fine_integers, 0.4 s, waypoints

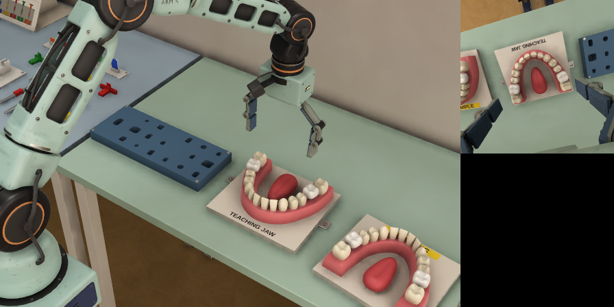R 581 -165 179, 0 1 -100, -1 100 1, 138. Base. Camera -326 -671 1002, 63 44 -64, 58 -81 1
58116,-16470,17947,113,-31374,-143,13773,0,0,0

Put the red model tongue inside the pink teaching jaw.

done
